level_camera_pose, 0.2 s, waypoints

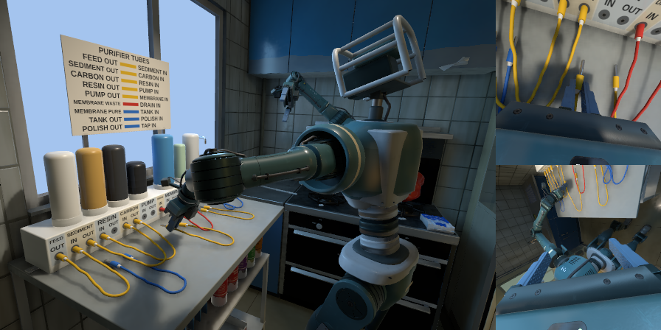R 159 -7 1117, -28 69 -67, 22 72 65, 110. L -233 381 746, -45 87 21, 43 0 91, 12. Base. Camera 431, 1 22 98, 100 -4 0
R540498529472569433522572565110 L442595436455587521543500591012 B500500500

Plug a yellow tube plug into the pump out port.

L437595448455587521542500591000
